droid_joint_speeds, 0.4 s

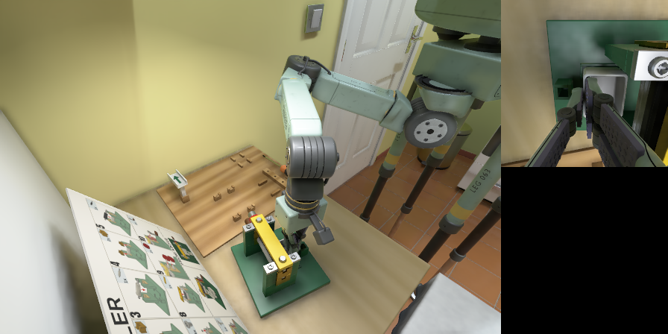R joints 38 105 -88 110 -76 88 -25, 666 144 60, 0 -1 -100, 99 12 0, 2. Torso joints 584. Base. Camera 845 415 532, -22 -75 -62, -96 29 -1

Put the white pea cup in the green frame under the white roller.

[0.00, -0.01, -0.01, 0.00, -0.01, -0.01, 0.00, 1.00, 0.000, 0.000, 0.000, 0.000]
